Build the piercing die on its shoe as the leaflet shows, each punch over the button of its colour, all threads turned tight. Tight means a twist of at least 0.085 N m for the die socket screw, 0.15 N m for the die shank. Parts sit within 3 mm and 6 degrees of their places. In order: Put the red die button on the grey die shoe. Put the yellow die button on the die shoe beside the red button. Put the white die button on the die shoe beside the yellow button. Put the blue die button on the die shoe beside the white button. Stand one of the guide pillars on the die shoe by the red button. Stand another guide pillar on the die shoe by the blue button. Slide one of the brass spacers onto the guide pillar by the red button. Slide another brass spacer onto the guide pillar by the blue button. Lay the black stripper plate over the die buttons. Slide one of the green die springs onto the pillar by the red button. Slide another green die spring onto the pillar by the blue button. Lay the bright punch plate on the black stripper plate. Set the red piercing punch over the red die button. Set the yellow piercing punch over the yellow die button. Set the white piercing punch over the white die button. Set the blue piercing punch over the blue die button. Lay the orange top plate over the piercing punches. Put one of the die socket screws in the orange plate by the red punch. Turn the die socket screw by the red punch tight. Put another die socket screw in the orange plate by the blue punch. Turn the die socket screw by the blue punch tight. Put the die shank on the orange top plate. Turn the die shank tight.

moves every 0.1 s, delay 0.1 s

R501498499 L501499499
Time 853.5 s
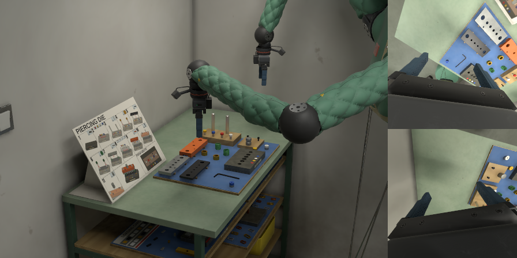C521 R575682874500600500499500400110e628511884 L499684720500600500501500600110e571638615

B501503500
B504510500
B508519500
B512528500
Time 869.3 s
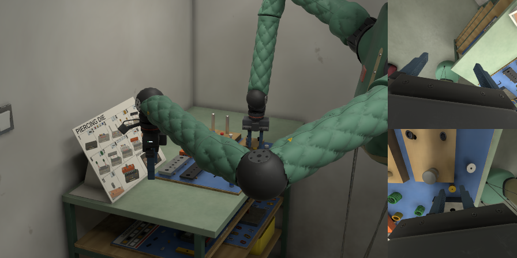C521 R560735800500600500598500482034e588559830 L462684636500600500501500600110e534638531

R502506499500500500500
hold
hold
R501497499500500500466
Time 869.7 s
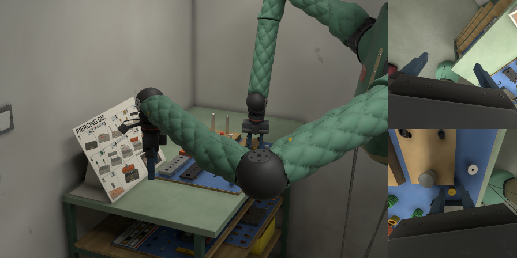C521 R560737800500600500598500482034e588562831 L462684636500600500501500600110e534638531

hold
hold
hold
hold
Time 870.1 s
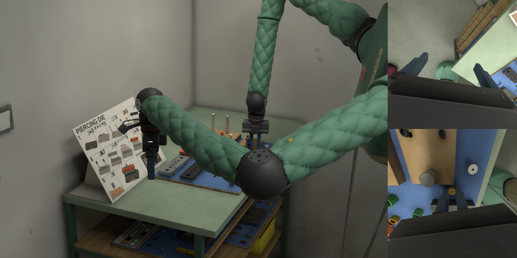C521 R560737800500600500598500482017e588562831 L462684636500600500501500600110e534638531

hold
R502495500
R502489499
R500480496
R498474490
R493475478500504500500
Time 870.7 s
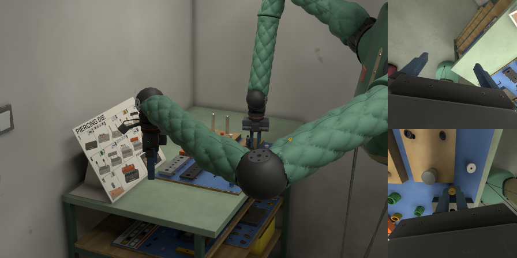C521 R560732800500600500598500482017e587555828 L462684636500600500501500600110e534638531

R487481466500508500500
R484489459500510500500
R482492456500511500500e478511491
R483494456500511500500
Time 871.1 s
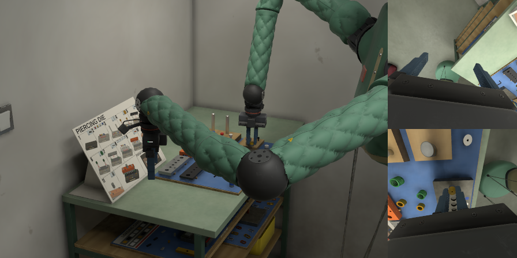C521 R554725785500600500595500470017e584555826 L462684635500600500501500600110e534638531

R483495458500510500500
R488502468500507500500
R493509477500505500500
R497511487
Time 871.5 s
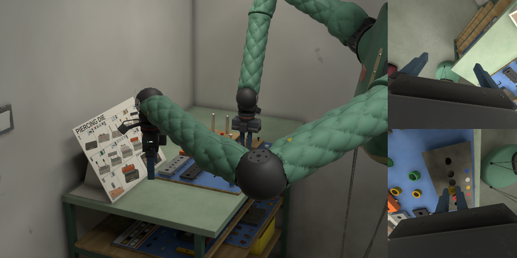C521 R547725770501600501591500458017e577562824 L462684636500600500501500600110e534638531

R499509496
R501504500
hold
hold
